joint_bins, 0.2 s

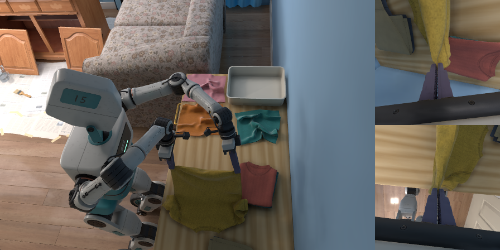R joints 140 3 -116 102 -42 73 76, 337 0 223, 0 -11 -99, 0 -99 11, 3. L joints 101 19 -91 66 -75 67 -130, 625 4 222, 25 -44 -86, 0 89 -45, 3. Torso joints 305. Base. Camera 656 -701 1493, -18 58 -79, 98 14 -11

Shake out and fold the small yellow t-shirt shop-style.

124 122 128 126 126 122 131 1 127 128 126 125 128 134 123 4 128 128 128 128
